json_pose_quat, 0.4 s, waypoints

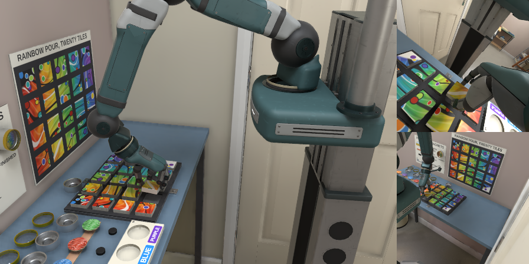R 415 88 57, 7 -21 -97, -100 -1 -7, 26, tips 15 19 124, 15 75 125, 6 45 63. Base. Camera 227 899 593, 7 -91 -41, -100 -9 2
{"arm": {"position": [0.415, 0.088, 0.057], "rotation": [0.051, 0.703, -0.702, 0.102], "gripper": 0.026, "thumb": [0.015, 0.019, 0.124], "index": [0.015, 0.075, 0.125], "middle": [0.006, 0.045, 0.063]}, "base": [0.000, 0.000, 0.000]}

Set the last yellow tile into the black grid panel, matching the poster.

{"arm": {"position": [0.414, 0.092, 0.046], "rotation": [0.047, 0.720, -0.687, 0.088], "gripper": 0.011, "thumb": [0.016, 0.029, 0.123], "index": [0.016, 0.065, 0.124], "middle": [0.006, 0.044, 0.063]}}
